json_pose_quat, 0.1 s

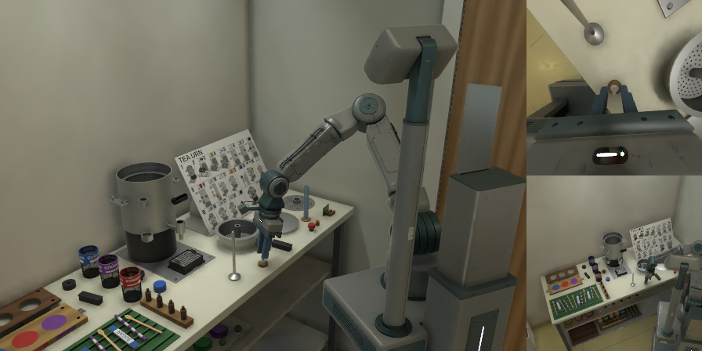R 345 334 46, -1 17 -98, 100 6 0, 24. Base. Camera -904 802 842, 87 -33 -38, -36 -93 -1
{"arm": {"position": [0.345, 0.334, 0.046], "rotation": [0.064, -0.684, -0.724, -0.059], "gripper": 0.024}, "base": [0.000, 0.000, 0.000]}

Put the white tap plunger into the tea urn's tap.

{"arm": {"position": [0.345, 0.334, 0.047], "rotation": [0.064, -0.683, -0.725, -0.059], "gripper": 0.000}}
